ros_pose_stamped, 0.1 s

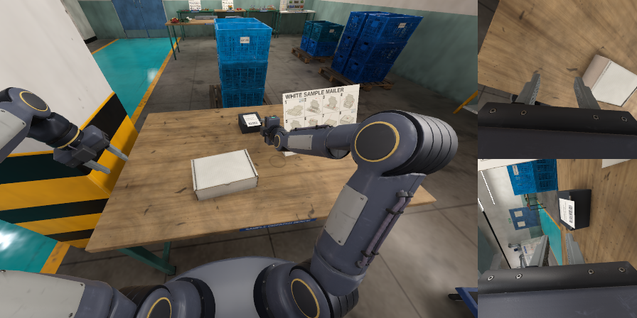R 652 -205 164, 94 10 -32, -31 -2 -95, 26. L 436 337 212, 17 -26 -95, 46 -83 31, 55. Base. Camera 51 -10 592, 68 -9 -73, -13 -99 0
right_pose: {position: {x: 0.6515, y: -0.2051, z: 0.1641}, orientation: {x: -0.600, y: 0.545, z: -0.389, w: 0.437}}
right_gripper: {position: 0.0263}
left_pose: {position: {x: 0.4360, y: 0.3366, z: 0.2122}, orientation: {x: 0.956, y: 0.250, z: 0.049, w: 0.147}}
left_gripper: {position: 0.0547}
base: {forward: 0.0000, left: 0.0000, turn_left: 0.000}

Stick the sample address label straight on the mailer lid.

right_pose: {position: {x: 0.7080, y: -0.1991, z: 0.1450}, orientation: {x: -0.600, y: 0.544, z: -0.390, w: 0.438}}
left_pose: {position: {x: 0.4360, y: 0.3365, z: 0.2121}, orientation: {x: 0.956, y: 0.249, z: 0.048, w: 0.148}}
base: {forward: 0.0001, left: -0.0001, turn_left: 0.000}
